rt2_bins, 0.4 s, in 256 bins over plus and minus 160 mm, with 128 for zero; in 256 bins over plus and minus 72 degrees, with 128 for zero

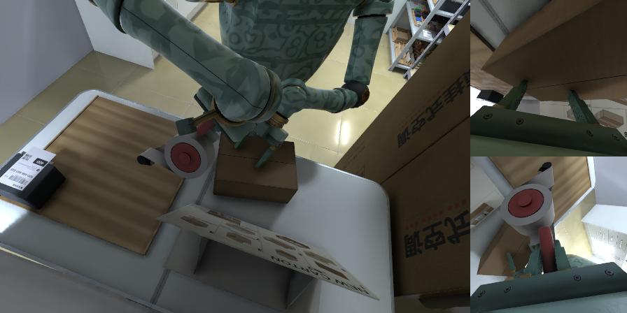R 410 -293 320, -52 -11 -85, -68 -54 49, 22. L 379 -166 120, 31 -53 -79, 86 50 0, 80. Base. Camera 764 -374 723, -52 22 -82, 23 97 12

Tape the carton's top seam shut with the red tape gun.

0 153 208 155 171 127 152 253 128 128 128 128 128 128 69 128 128 128
